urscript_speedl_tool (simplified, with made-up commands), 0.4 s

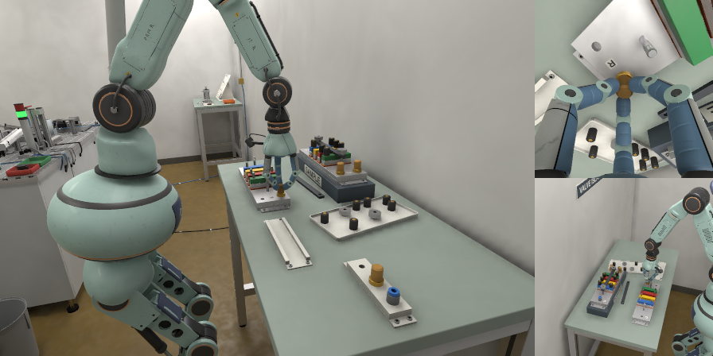R 23 328 819, 0 100 0, 81 0 58, 14, tips 0 -14 146, 14 7 146, -13 7 146. Base. Camera 390, -2 35 94, 100 4 0

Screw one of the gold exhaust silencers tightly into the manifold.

speedl(in_tool([-0.001, 0.000, 0.002, 0.00, -0.01, 2.07]), a=5)
rq_move(255)
set_thumb([0.000, 0.000, 0.000])
set_index([0.000, 0.000, 0.000])
set_middle([0.000, 0.000, 0.000])
set_base([0.000, 0.000, 0.000])
